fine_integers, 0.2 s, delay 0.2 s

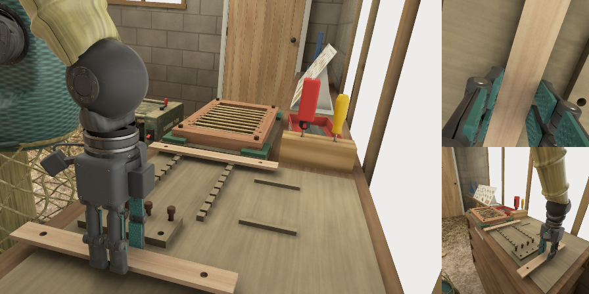R 552 -621 44, 0 0 -100, 19 98 0, 35. Base. Camera 693 -976 344, -3 93 -36, 100 6 7
55192,-62095,4410,3074,31253,72,3542,0,0,0

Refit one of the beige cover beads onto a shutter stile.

57164,-55418,10984,905,31371,76,2774,-18,3,1
